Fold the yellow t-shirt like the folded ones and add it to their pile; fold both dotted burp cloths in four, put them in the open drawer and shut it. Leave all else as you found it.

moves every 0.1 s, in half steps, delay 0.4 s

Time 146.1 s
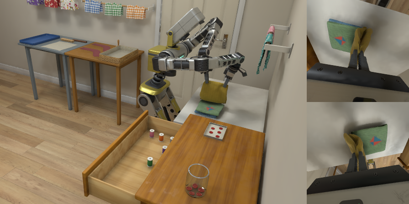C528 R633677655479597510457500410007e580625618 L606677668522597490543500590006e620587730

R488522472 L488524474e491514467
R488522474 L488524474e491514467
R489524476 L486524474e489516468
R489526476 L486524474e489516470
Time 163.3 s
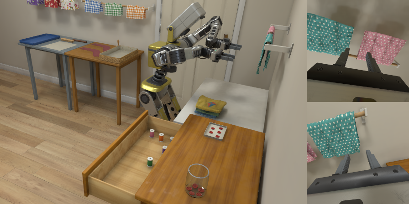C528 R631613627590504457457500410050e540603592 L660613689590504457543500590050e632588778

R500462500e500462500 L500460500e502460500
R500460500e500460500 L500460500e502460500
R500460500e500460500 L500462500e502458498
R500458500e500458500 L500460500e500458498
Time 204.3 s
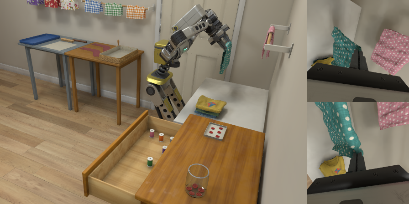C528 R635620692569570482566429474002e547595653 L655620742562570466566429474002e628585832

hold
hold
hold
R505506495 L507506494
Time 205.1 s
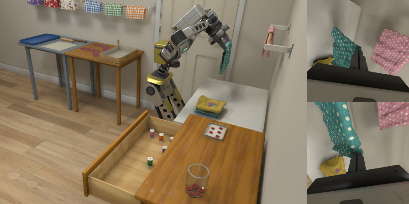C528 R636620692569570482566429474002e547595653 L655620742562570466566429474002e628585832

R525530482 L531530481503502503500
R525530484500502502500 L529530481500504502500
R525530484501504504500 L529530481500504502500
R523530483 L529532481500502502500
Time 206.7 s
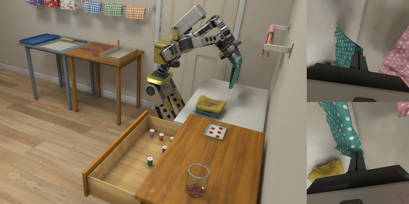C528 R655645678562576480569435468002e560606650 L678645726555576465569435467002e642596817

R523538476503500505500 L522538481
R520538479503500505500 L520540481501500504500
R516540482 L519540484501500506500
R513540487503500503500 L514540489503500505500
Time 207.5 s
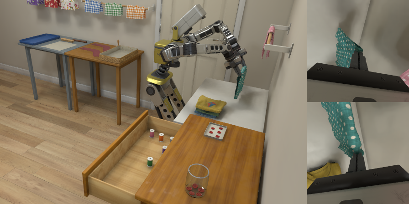C528 R663661670557580483573441466002e567613649 L687662719549581467573441465002e648605807

R470536513 L472536512503500503500e499500504
R468536513503500503500e488504492 L469536515501500506500
R470536513503500505500 L469536515
R472534514 L470536515503500503500
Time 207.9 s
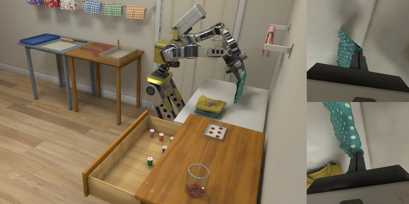C528 R663670670554582483574443465002e568616648 L686670719547582468574443465002e650608806

R470536515501500506500 L470536515503500505500
R469536515 L470534515503500505500
R470534515503500505500 L470534515503500505500
R470534515 L470534515
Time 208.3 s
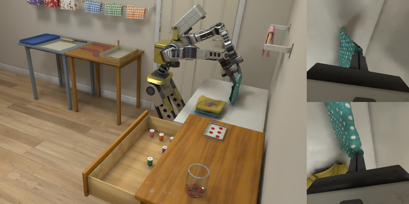C528 R656678673552584485576446464002e565617647 L679679722545584469576446464002e650608807

R470534513503500505500 L470534515503500503500
R469534515 L470534515503500505500
R469532515501500506500 L469532515503500505500
R469532515501500506500 L469532515501500506500
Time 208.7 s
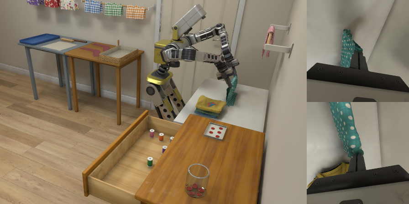C528 R649686676549586486578449463002e564620645 L672686725542586471578449463002e651610808

R469532515503500505500 L469532515501500506500
R469532515e495506497 L469532515e501506496
R468532513503500503500 L469532515503500503500
R469530515503500505500 L469532515503500505500
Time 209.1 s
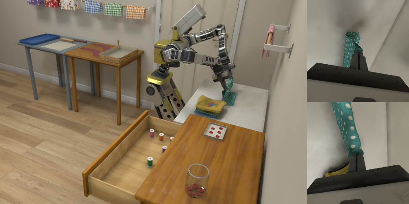C528 R643692679547588487579452463002e563622644 L667692728539588472579452462002e652612808

R469532515501502506500 L469532515503500505500
R469532515501500506500 L469532515503500505500
R469532515503500505500 L469532515503500505500
R469532515503500505500 L467532516501500506500
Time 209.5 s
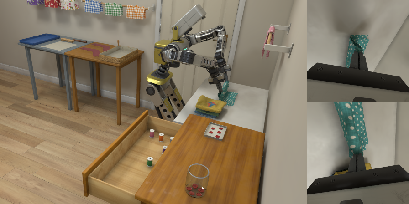C528 R637699682544589489581455462002e562624643 L660699731537589473581455461002e652614807

R467532516503500505500 L467532516501500504500
R467530516501500506500 L467530516503500505500
R465530516501500506500 L467528516503500505500
R467528516503500503500e502510500 L467528516503500505500e502512491
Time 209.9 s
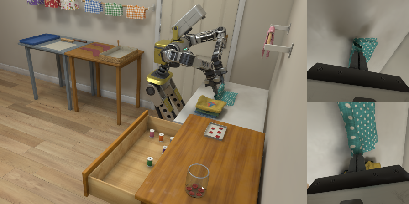C528 R630705685541591490582459461002e562627643 L653705735533591475582459461002e654617807

R467526516503500503500 L467528516e504512491
R468522513503500503500 L469524515501500504500e502512491
R472518512501500504500 L472520514501500504500e503512495
R480514511501500504500 L479514509503500503500
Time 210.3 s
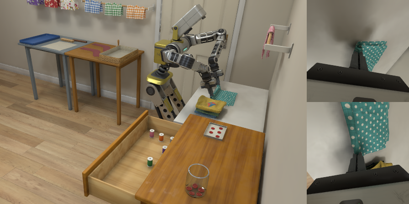C528 R623712689537592491584463460002e562631642 L646712738530592476584463460002e655621805

R485510507 L487508507
R493506504 L493504504500500502500
L496502501
hold
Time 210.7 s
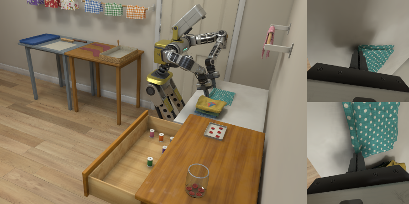C528 R617716692535593493585465460002e562632642 L640716741528593477585465460002e655623804

hold
R493498504500500502519 L493498504500502500519
R485494507500502502530 L485492507500502500530
R478482511 L478480511
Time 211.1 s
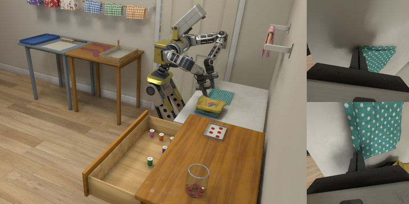C528 R615717693535594493585465460002e562633642 L639717741527594477585466460002e655624804

R475468510502500502500 L476468511500500502500
R489454505503498505500 L489456507503500505500
R505448497504500507500 L508448498504500507500
R518450490504500507500 L519450494506504507500
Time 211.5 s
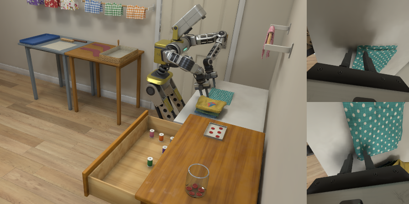C528 R612716694534594493585466459032e561633642 L636715743527594477585466459032e655623804

R520458487504500509500 L523458491506508507500
R522464487502500510500 L524464489507518505500
R524468487502500508500 L528466486509528502500e490476508
R525470484502500508500 L529470483511532502500
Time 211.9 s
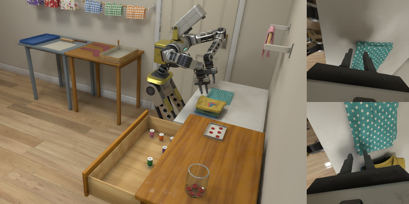C528 R613704693529596496587472459032e557627641 L637704743522595480585471456032e653616809

R525472484502500508500 L531472483511532502500
R529474483502500508500e510482508 L533474482511534502500
R531474481504500507500 L537474482509534502500
R532478479502502508500 L538478479511534502500
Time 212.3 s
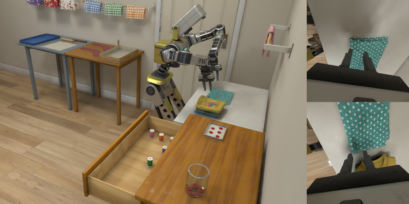C528 R617698691524597497588477458032e557623642 L642698740517597482577476441032e651611811

R532480479502502508500 L542482478511532502500
R534484478502500508500 L544486476510532500500
R536488478502500508500 L545488474508532500500
R534492478502500508500 L543490474508530500500
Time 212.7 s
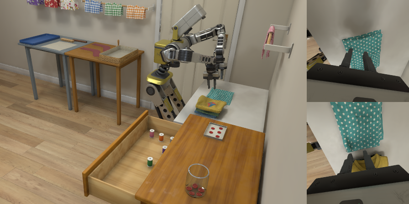C528 R624693687518598499589483457032e559620643 L649693736511598486561482423032e652612810

R531496481501500506500 L540494479508526500500
R523498485501500504500 L529498483506518501500
R516498488 L522500487504512501500
R509498494 L511500493
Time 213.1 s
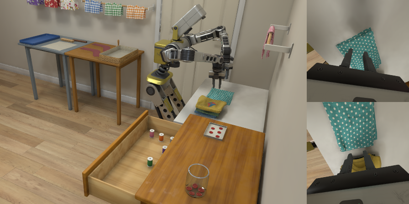C528 R631690682512599500590489457032e564620645 L659690731507599491542488410032e653615805

R504500499500500500500 L503498497500504500500
hold
hold
R505508493500500502500 L497502503500506498500
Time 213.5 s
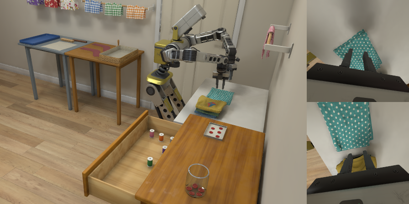C528 R635690679510599501590491457032e566620646 L663690728506600493533492406032e653617801

R510518488 L491500506502514498500
R517530484499500504500 L487500507504522499500
R520536481499500504500 L481500508506528499503e498494500
R518540482499500506500 L478502511506532499500e497490503
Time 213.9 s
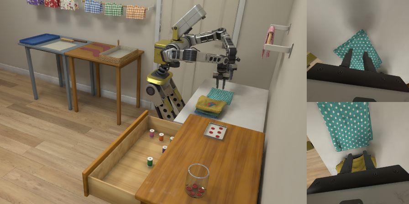C528 R635690679509600501590492457032e567621646 L663690728506600493531491405032e653617802

R515538482499500506500 L476500511504532501500
R511538487e520516508 L474500512504532501500
R510538492499500504500e518512508 L472500512506532499500
R507538494e518514508 L470502513504532501500
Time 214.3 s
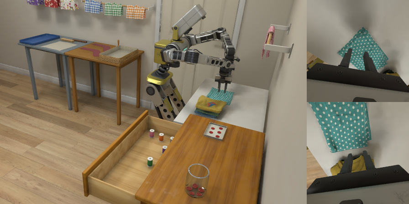C528 R639697675506600501590495457032e571624648 L659690730506600495512495401035e653616802

R505540497501500504500 L470504513503532503504
R503540497 L466506514503530503500
R503538497498500502500 L464506514503530503500
R502534498 L466508512503528503500
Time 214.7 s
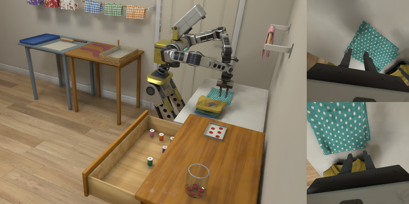C528 R641705673502600500590498457032e575628649 L654690733505600497488498401035e653615804

R502530500 L472508510503524503500
R500522500 L477506507503518503500
R500516500 L483504506502512502500
L491504504500506502500
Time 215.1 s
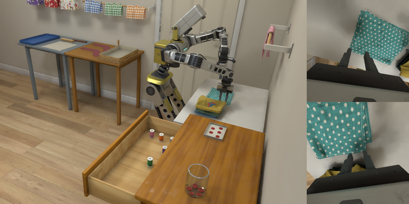C528 R642714673500600500590500457032e578632651 L646691735502600498467499406039e653616805

hold
L500500500500500500500
hold
hold
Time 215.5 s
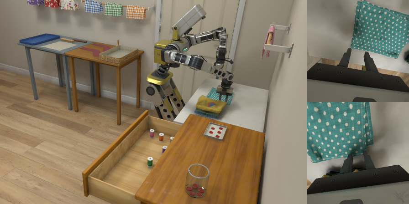C528 R642717673500600500590500457032e579634651 L643692737500600499457499410039e653617805

R498504500
R495508503
R495508503
hold
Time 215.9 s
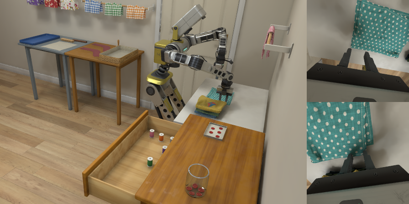C528 R642717673500600500590500457032e579634651 L643692737500600499457500410039e653617805

hold
hold
R502502500
R502504500
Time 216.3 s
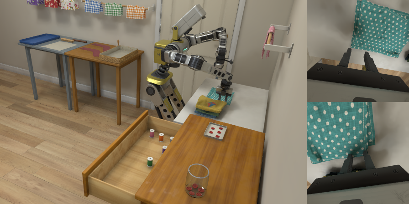C528 R641718673500600500590500457032e579634651 L643692737500600499457500410039e653617805

hold
R498502500
R498504500500500502497
R500504500500500502496
R500506500500500500490
R500506500
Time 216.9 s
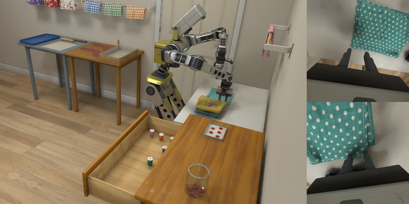C528 R641719673500600500590500457032e579635651 L643692737500600499457500410039e653617805

R498506500500500500510
hold
hold
hold
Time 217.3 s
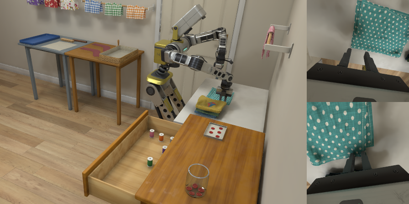C528 R641719673500600500590500457020e579635651 L643692737500600499457500410039e653617805

hold
hold
hold
R498506500500500502490
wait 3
R498506500500500500492
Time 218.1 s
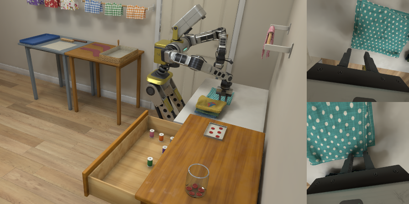C528 R641719673500600500590500457030e579635651 L643692737500600499457500410039e653617805

hold
hold
hold
R500508498498500502494
